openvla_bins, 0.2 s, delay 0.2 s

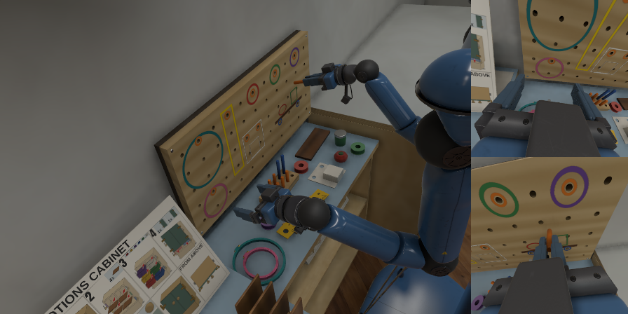R 265 -279 1307, -70 -2 71, 57 -62 54, 11. L 42 123 1009, -63 -5 77, 65 -57 50, 94. Base. Camera 1016, -17 -75 -64

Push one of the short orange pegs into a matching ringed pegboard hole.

131 108 126 140 117 139 0 128 128 128 128 128 128 255 128 128 128
